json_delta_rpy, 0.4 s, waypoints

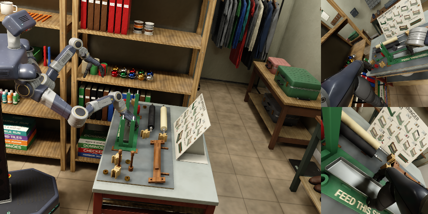R 658 -234 40, -7 2 -100, 91 -41 -7, 51, tips 15 15 124, 24 81 125, 6 81 125, -10 40 63, -21 39 57. L 483 15 300, 0 0 -100, -100 0 0, 96, tips 15 12 123, 21 -106 124, 4 -106 125, -13 -107 122, -28 -104 102. Base. Camera 11 -1828 1114, 42 78 -46, 90 -40 14

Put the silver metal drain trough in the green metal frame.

{"right": {"position": {"x": 0.0, "y": 0.0, "z": 42.0}, "rotation": {"roll": -0.1, "pitch": -0.1, "yaw": -0.5}, "grip": 0.38, "thumb": {"thumb_x": 2.0, "thumb_y": 24.0, "thumb_z": -5.0}, "index": {"index_x": -1.0, "index_y": -14.0, "index_z": -2.0}, "middle": {"middle_x": 0.0, "middle_y": -12.0, "middle_z": -3.0}, "ring": {"ring_x": 0.0, "ring_y": -0.1, "ring_z": -4.3}, "little": {"little_x": 0.2, "little_y": 0.0, "little_z": -2.9}}, "left": {"position": {"x": 0.2, "y": 0.1, "z": 0.0}, "rotation": {"roll": 0.0, "pitch": -0.1, "yaw": 0.0}}}
